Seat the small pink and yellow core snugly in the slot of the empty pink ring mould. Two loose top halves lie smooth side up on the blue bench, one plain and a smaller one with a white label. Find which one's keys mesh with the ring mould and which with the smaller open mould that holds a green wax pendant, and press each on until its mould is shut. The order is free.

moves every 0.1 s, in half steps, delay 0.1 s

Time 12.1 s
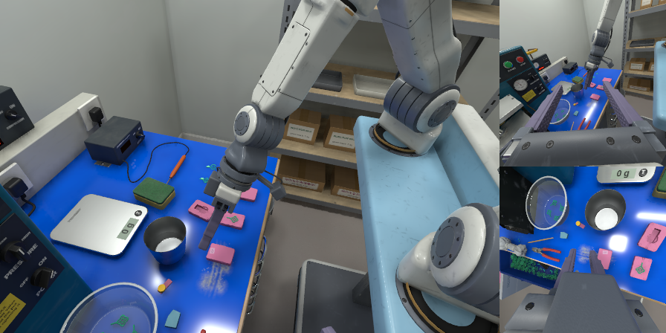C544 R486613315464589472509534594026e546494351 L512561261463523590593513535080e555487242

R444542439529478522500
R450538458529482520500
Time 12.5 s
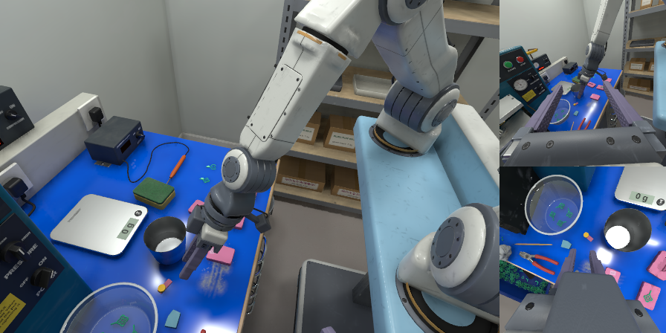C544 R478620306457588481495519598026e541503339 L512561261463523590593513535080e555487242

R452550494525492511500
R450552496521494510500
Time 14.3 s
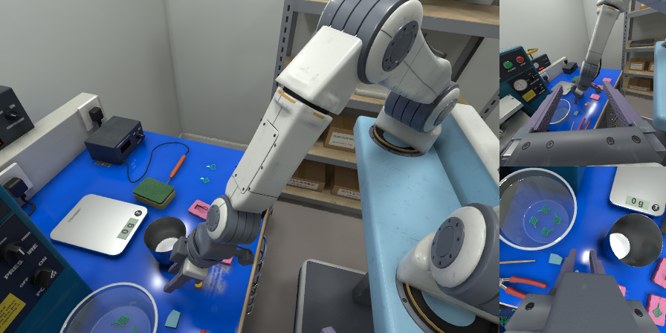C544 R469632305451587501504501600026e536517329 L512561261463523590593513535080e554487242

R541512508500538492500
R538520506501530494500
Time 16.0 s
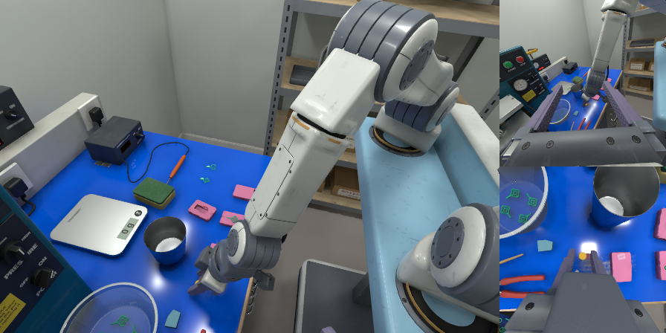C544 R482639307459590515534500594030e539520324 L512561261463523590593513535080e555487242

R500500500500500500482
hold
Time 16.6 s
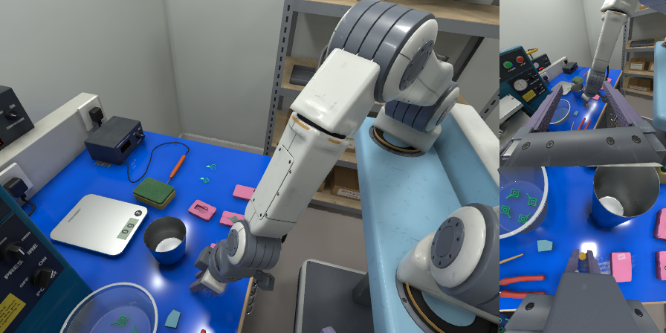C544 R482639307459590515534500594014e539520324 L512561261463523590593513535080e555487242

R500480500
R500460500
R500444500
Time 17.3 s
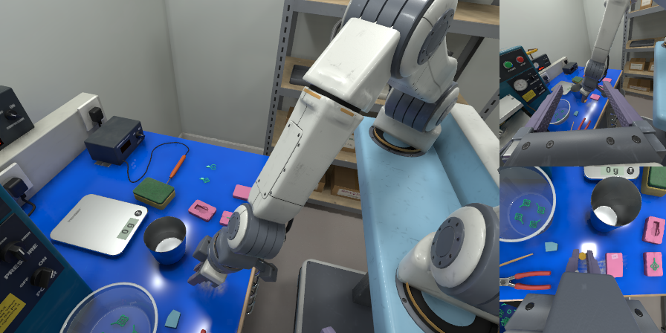C544 R482629307458590514532501595014e542512326 L512561261463523590593513535080e555487242

R497452515502458502500
R497460531502454500500
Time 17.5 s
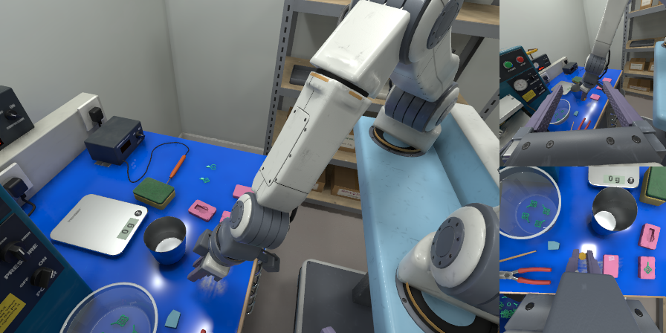C544 R482626307457590512527500596014e543509328 L512561261463523590593513535080e554487242

R496470546504452499500
R496482558505452497500
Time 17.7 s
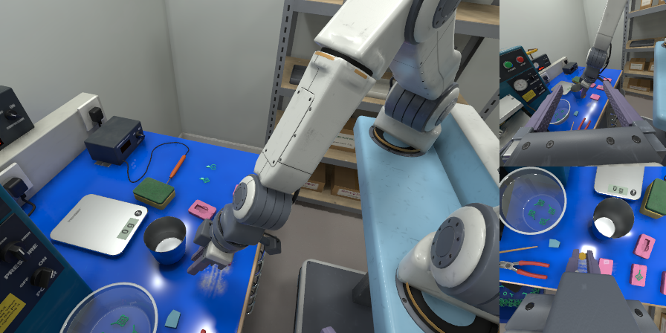C544 R481621309455589505511499599014e545505332 L512561261463523590593513535080e554487242

R498492566505450495500
R499498570505450495500
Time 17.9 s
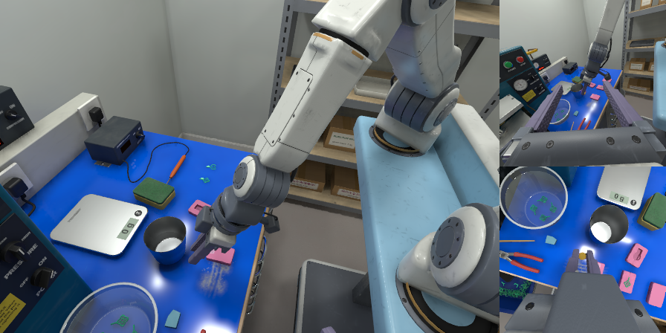C544 R481619314456590500497498600014e544502337 L512561261463523590593513535080e554487242

R497502572503452495500
R497500572501452496500
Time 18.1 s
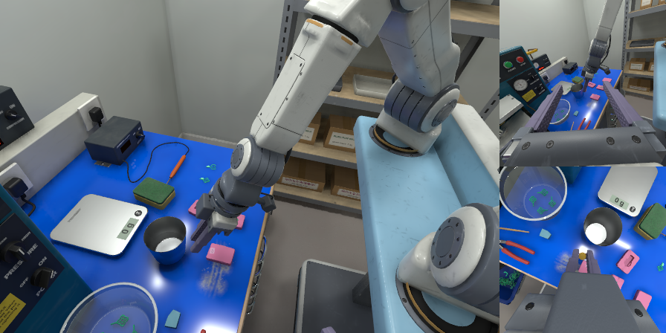C544 R481619320457590495482497598014e543500342 L512561261463523590593513535080e555487242

R498500574502452498500
R498500576500452498500
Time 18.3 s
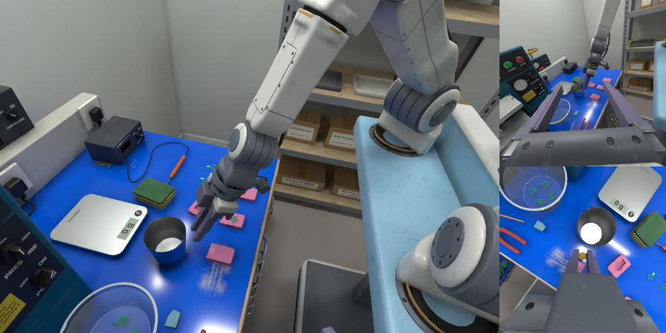C544 R480619324459591491471496596014e542499348 L512561261463523590593513535080e555487242

R498502576500452498500
R498506576498452498500
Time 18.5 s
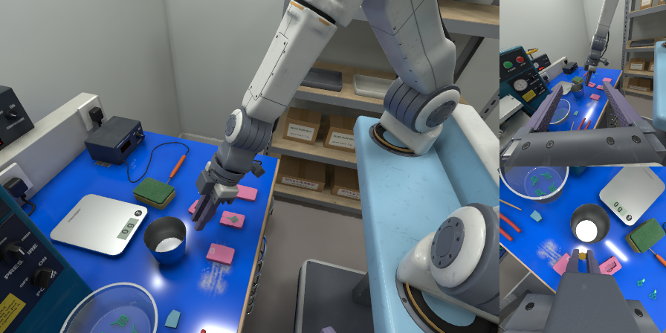C544 R480619332462591484455496589014e541498354 L512561261463523590593513535080e555487242

R500512576498452500500
R501522569496450501500
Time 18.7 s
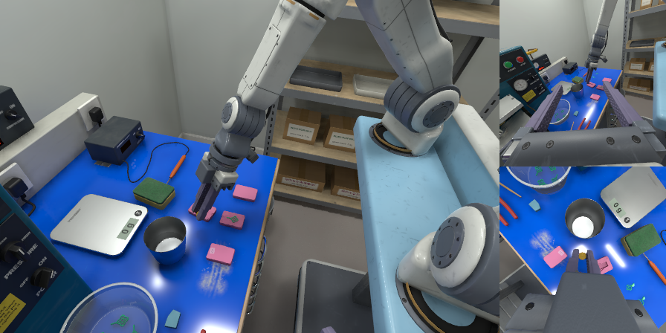C544 R480619338465591479443497582014e539498360 L512561261463523590593513535080e555487242

R501534559496450501500
R500544547496452499500
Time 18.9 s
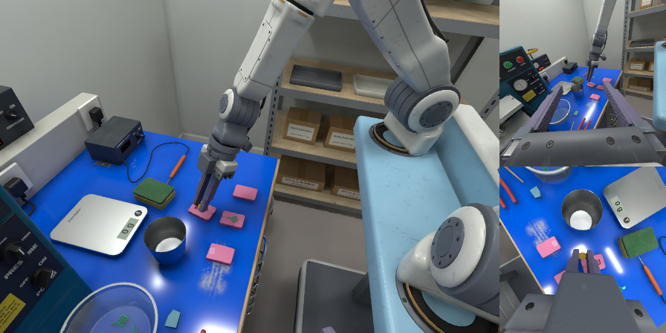C544 R480620345468591473431498573014e537499365 L512561261463523590593513535080e555487242

R502552536496454499500
R502554526496462499500
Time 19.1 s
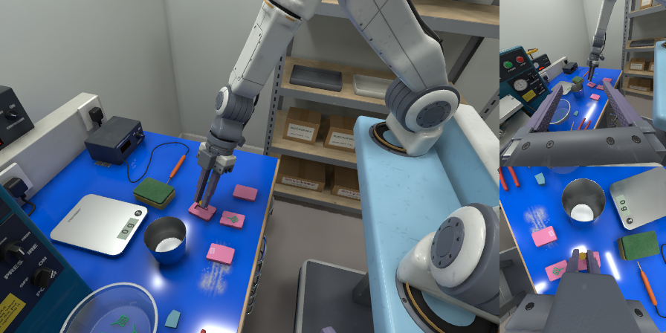C544 R480624349473590467421499562014e533502370 L512561261463523590593513535080e555487242

R502552520496472499500
R501536512
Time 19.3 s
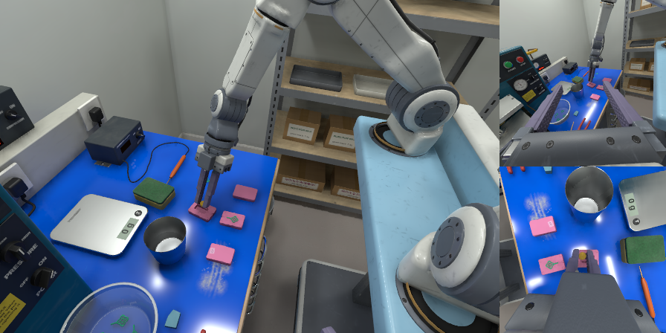C544 R480628351477590463414500551014e530507374 L512561261463523590593513535080e555487242

hold
hold
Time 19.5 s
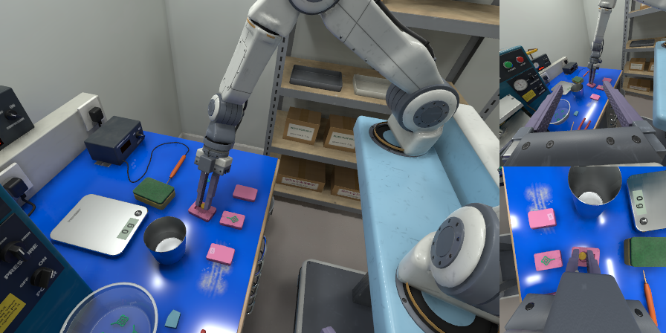C544 R480632353480590461411501546014e527510376 L512561261463523590593513535080e555487242

hold
R500506502
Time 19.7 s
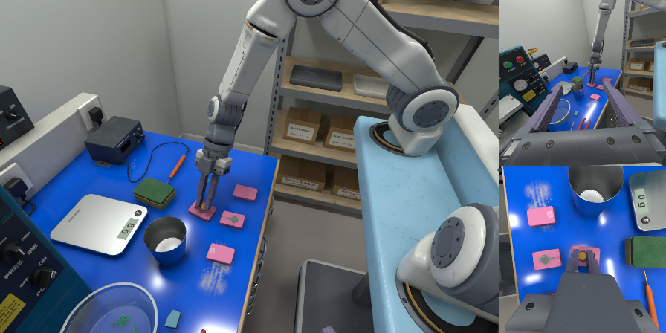C544 R480633353480590460411501546014e527511376 L512561261463523590593513535080e555487242

R500512502502500500500
R497518503
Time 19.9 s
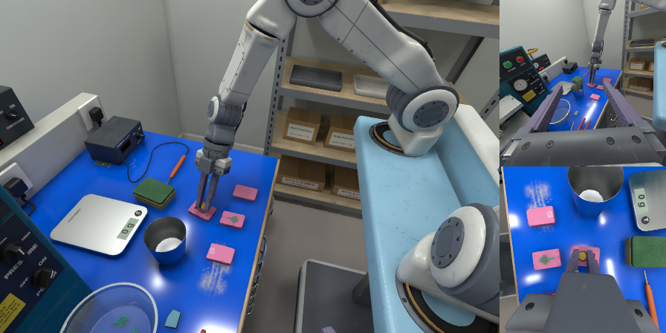C544 R480633353480590460411501546014e527511376 L512561261463523590593513535080e555487242

R495518503
R495516503
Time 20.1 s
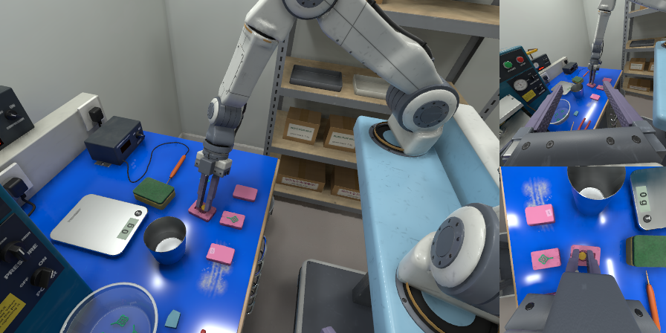C544 R480635353481590461411501546014e526512376 L512561261463523590593513535080e555487242

R498512502
hold
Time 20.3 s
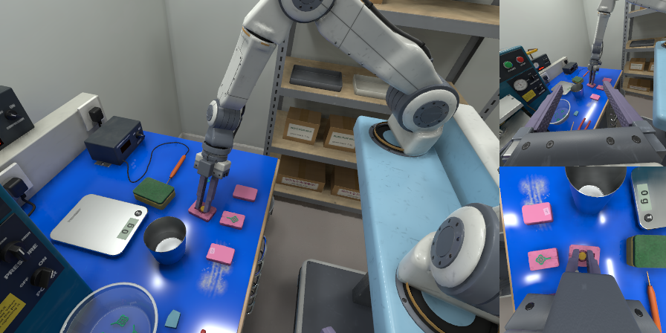C544 R479636354480590461411500546014e525514376 L512561261463523590593513535080e555487242

hold
hold
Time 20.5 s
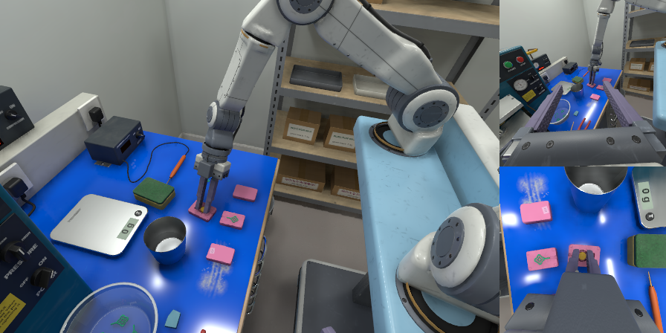C544 R479637354480590461411500546014e525514376 L512561261463523590593513535080e555487242

R500500500500500500506
hold
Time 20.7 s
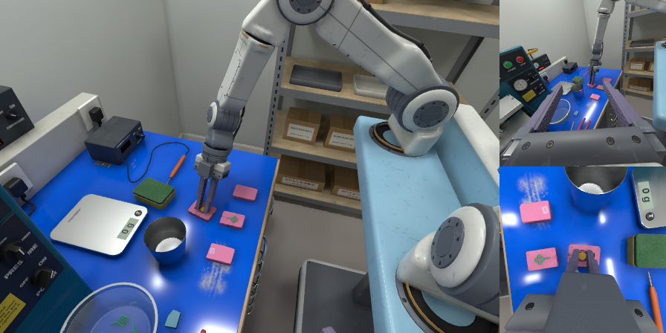C544 R479637354480590461411500546014e525514376 L512561261463523590593513535080e555487242

hold
hold
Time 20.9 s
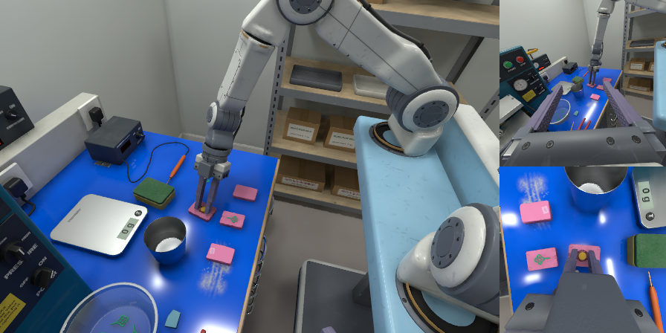C544 R479637354480590461411500546020e525514376 L512561261463523590593513535080e555487242

R504480499502506500500
R508462498503512497500
R511456494507524494500
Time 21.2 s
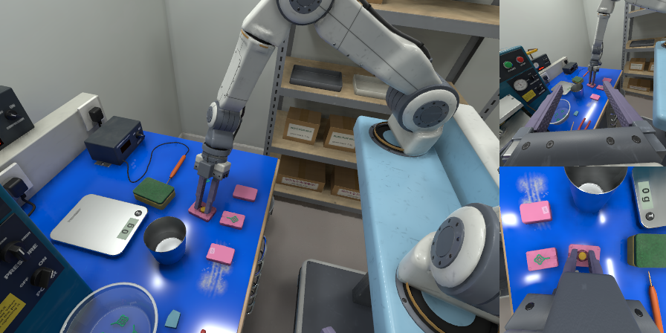C544 R479637354480590461411500546020e525514376 L512561261463523590593513535080e555487242

R512466489509534492500
R514480481510540492500
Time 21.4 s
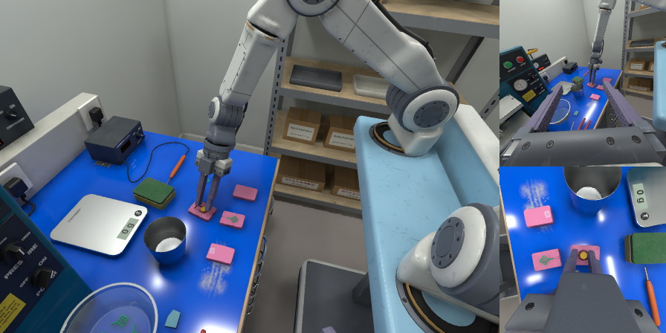C544 R480632353479591464414501551020e528510375 L512561261463523590593513535080e555487242

R516488472512544491506
R518494468513546493500
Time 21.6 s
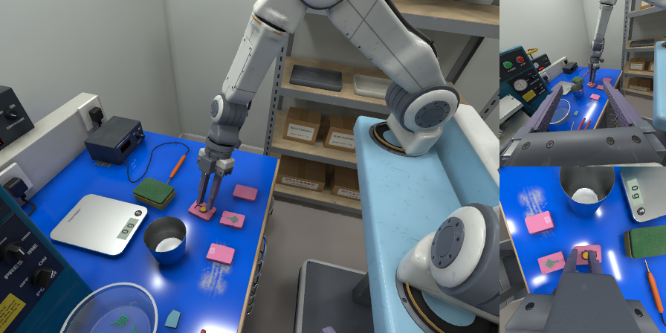C544 R481630352478592469421501561020e530507371 L512561261463523590593513535080e555487242

R517498464511548494506
R519500463510548498500
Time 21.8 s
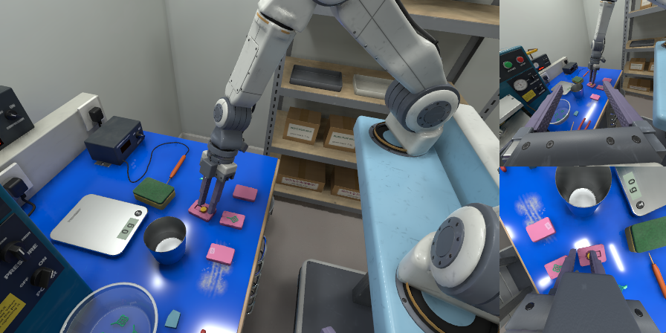C544 R483630349476594476429500571026e532505367 L512561261463523590593513535080e555487242

R517500464508550500507
R519500463509550502500
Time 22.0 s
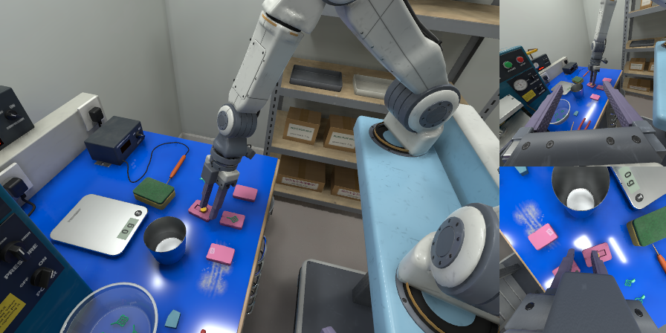C544 R484630347475595481437499578032e533504362 L512561261463523590593513535080e554487242

R519500463507548505506
R518500461506548509500
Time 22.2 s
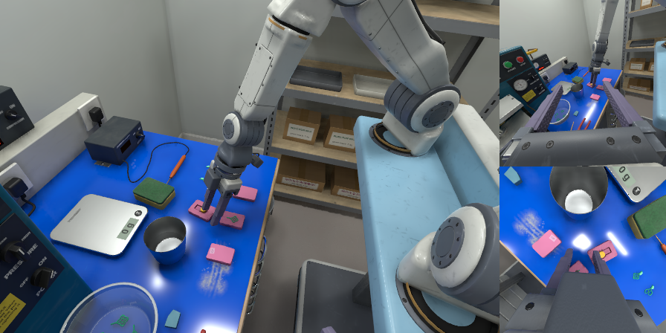C544 R486630343471595489453496588039e535503357 L512561261463523590593513535080e554487242

R516500460503548512506
R516500460499546516500
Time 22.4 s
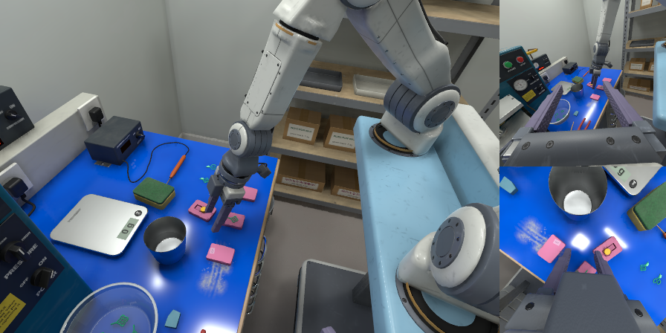C544 R487630340469595495466494594045e536502352 L512561261463523590593513535080e555487242

R516500460498546519507
R515502458496546521500
